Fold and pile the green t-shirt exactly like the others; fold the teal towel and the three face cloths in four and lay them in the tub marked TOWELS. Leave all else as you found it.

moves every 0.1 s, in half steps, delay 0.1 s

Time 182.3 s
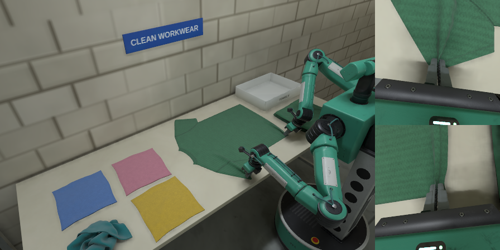C535 R647754573476591535583500556003e688645618 L565754485486597522583500555004e624713396

R494480512491500495500 L484458525493500498500e435488520
R492474516488500494500 L480446533492500496500e420476524
R492474516487500493500 L479446534494500495500e419474530
R492476516488500491500 L479448534492500493500e420476531
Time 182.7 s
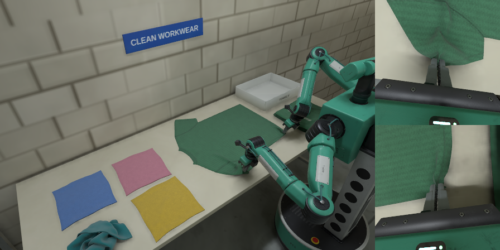C535 R645751576480594528583500556004e693643622 L561746490488598517583500555004e613711399

R492476516488500491500 L479450534492500496500e423474537
R492478516488500491500 L477452536492500496500e427472536
R491478517488500491500 L478452537494500495500e429472542
R491480517489500493500 L478456537494500495500e431472548
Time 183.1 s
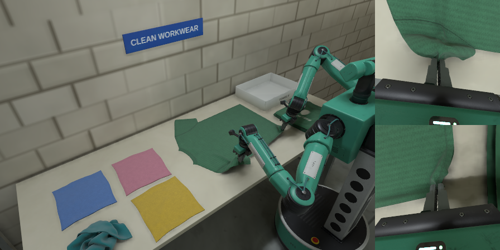C535 R643746579487597520583500556004e699644628 L556736498492599512583500556004e596705407

R491480517489500493500 L477458538492500496500
R491482517488500491500 L475460540492500496500
R490484520488500491500 L475462540492500496500
R490486520488500491500 L475466540494500495500
